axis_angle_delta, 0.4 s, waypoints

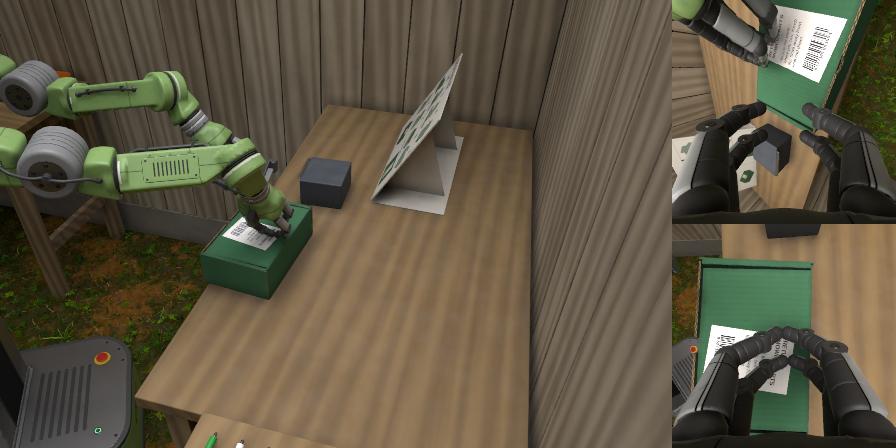R 666 -167 885, 26 37 -89, 84 -55 2, 0, tips 19 -8 145, 18 5 146, -18 12 145, -18 -3 144. L 623 -52 939, 55 -28 -79, -70 35 -62, 39, tips 18 28 147, 18 -28 147, -18 -27 147, -18 28 147. Base. Camera 535 -1131 1640, 21 76 -61, 96 -27 0

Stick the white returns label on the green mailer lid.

right position: -3.1 4.0 -0.9; rotation: 0.62 0.78 0.04 1.2; thumb: 0.0 0.2 -0.1; index: 0.0 -0.3 -0.2; middle: 0.0 -0.5 0.0; ring: 0.0 0.1 0.0
left position: 1.6 2.3 2.2; rotation: 0.57 0.82 0.00 0.2; gripper: 4.0; thumb: 0.0 0.0 0.0; index: 0.0 0.0 0.0; middle: 0.0 0.0 0.0; ring: 0.0 0.0 0.0
base: 0.0 0.0 0.0
